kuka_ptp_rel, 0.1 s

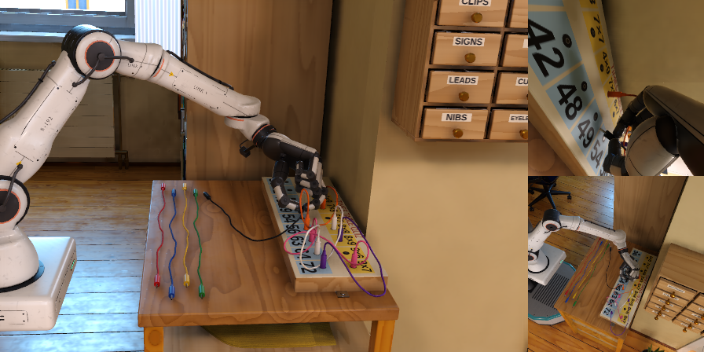R joints -28 31 88 -85 68 28, 724 113 837, 2 -71 -70, 100 3 0, 0, tips 26 54 155, 26 79 157, 9 64 89, -14 61 79, -31 60 72. Torso joints 332. Base. Camera 454 -1249 1438, 12 93 -35, 99 -11 5

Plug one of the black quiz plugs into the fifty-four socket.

PTP_REL {A1 0.06, A2 -0.11, A3 -0.07, A4 0.07, A5 0.03, A6 -0.22}
SET_thumb({thumb_x 0.4, thumb_y 1.1, thumb_z -0.5})
